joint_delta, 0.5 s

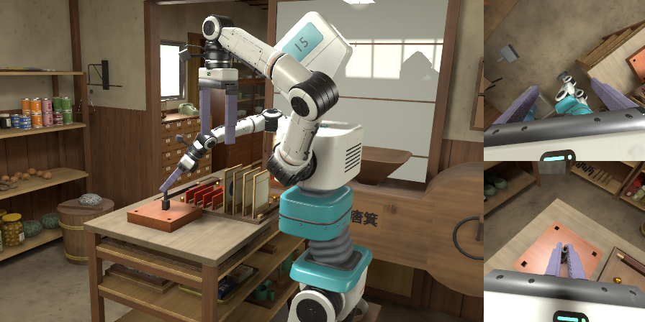R joints 101 10 -108 77 76 -45 46, 645 63 128, 55 34 -77, 52 -85 0, 13. L joints 37 143 -1 104 -33 115 -111, 180 400 431, 0 0 -100, 87 -50 0, 128. Torso joints 392. Base. Camera -406 1291 604, 48 -85 -22, -86 -50 3

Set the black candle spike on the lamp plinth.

R493495489498490512511487 L502499499502500499501500 T501
